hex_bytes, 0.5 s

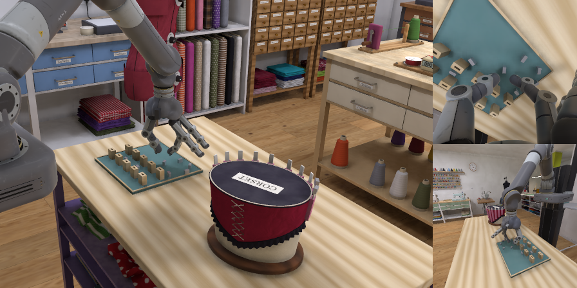R -139 670 1397, 0 100 0, 97 0 -23, 18, tips 0 -22 176, 30 125 157, 0 19 178, -30 124 158. Base. Camera 1520, 2 42 91, 100 -4 0

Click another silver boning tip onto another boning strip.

8088049078007FF856E15800800800800800800800800800800800800800800800
